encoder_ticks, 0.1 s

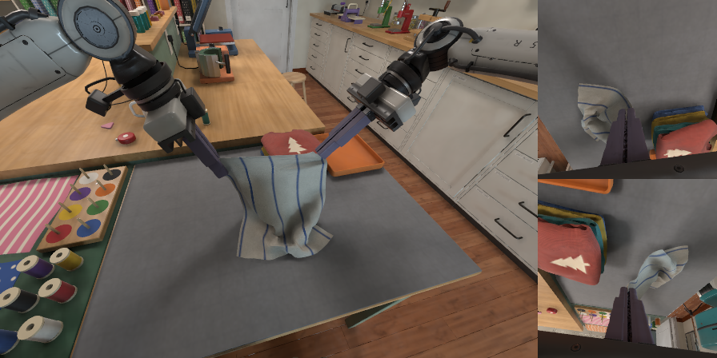R joints 110 40 -112 75 -32 76 99, 509 -123 980, -17 65 -74, -97 -25 0, 2. L joints 90 42 -70 106 99 -89 -10, 454 100 975, 9 -34 -94, 97 25 0, 2. Torso joints 287. Base. Head 0 46. Camera 151 0 1258, 70 0 -72, 0 -100 0
3297,2506,775,2897,1688,2914,3176,2,3072,2526,1249,3253,3178,1035,1934,2,287,0,0,2048,2047,2568

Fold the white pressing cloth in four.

3299,2507,774,2897,1687,2916,3178,0,3073,2526,1250,3254,3180,1034,1935,1,287,0,0,2048,2047,2570
